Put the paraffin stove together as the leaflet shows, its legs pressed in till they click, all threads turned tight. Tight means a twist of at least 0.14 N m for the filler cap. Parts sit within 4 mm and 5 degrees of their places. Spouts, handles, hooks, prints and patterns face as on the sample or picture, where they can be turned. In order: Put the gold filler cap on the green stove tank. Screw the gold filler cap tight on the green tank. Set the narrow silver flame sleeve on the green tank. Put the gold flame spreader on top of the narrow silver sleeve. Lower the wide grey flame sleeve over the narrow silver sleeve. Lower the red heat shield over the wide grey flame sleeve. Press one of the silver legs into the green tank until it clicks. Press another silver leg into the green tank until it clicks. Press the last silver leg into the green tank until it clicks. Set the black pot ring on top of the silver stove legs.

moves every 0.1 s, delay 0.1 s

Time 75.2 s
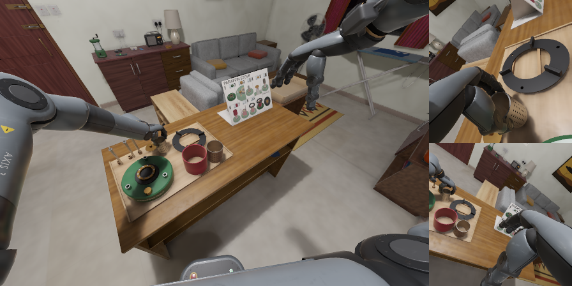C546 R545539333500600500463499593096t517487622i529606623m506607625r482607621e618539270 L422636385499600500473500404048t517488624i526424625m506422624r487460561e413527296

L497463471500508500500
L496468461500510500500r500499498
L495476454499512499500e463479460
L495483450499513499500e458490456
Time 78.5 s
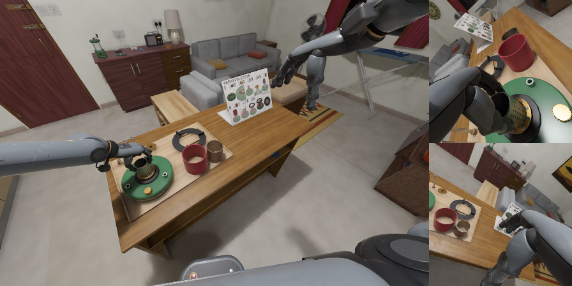C546 R545539333500600501463499593096t517487622i529606623m506607625r482607621e618539270 L417625338500600499435499424048t517488624i526424625m506423624r487458556e376524254

L500500499
hold
Lt501486499i499508499m500507499r500499500
Lt500494500i500503500m500503500
L500499500t500501500i500499500m500499500r500501500
Lt500501500i500499500r500501500
L500498500t500501500i500498500m500498500
L500492500t500502500i500498500m500498500
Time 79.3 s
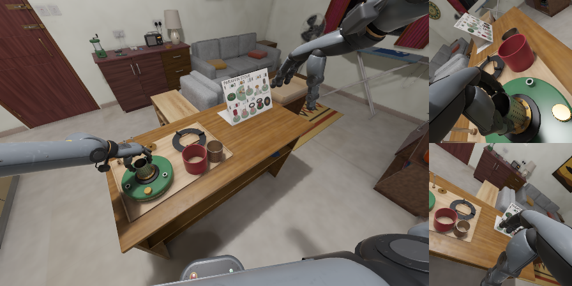C546 R545539333500600501463499593096t517487622i529606623m506607625r482607621e618538270 L417625338500600499435499424052t516490624i526422625m506421625r487458556e376524254

L500485501t500504500i500495500m500495500r500500501
L497481509500493500500t500507500i501490500m500491500r500501505e499498494
L493481520500484500500r500501507e500498499
L491485530500477500500t501502500r500501507e502499507
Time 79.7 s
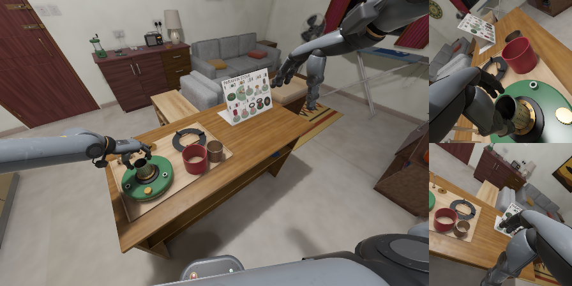C546 R545539333500600501463499593096t517487622i529606623m506607625r482607621e618538271 L416620340500600499438499421060t516493624i527417625m506416625r487459558e375523251

L490491536500473500500r500501505
L489496537500472500500r500500504
L489499537501472500500t500499500
L489502537501471501500
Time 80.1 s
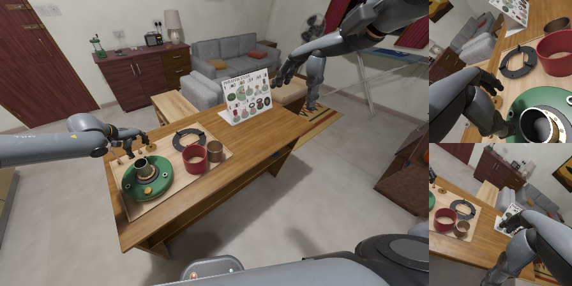C546 R545539333500600501463499593096t517487622i529606623m506607625r482607621e618539270 L412615354500600499472499404068t517496624i527412625m506411625r487460565e377524257

L488504537501471501500
L488508537501471500500
L489513538501471500500e520514536
L489520537500471500500
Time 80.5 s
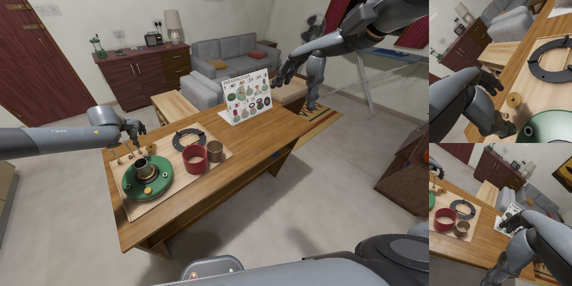C546 R545539333500600501463499593096t517487622i529606623m506607625r482607621e618539271 L406617370500600499516499401067t517495624i527412625m506411625r487459567e381530269

L490526536500472501500
L491536531500476501500
L493541524501482501500
L495540514501488501500
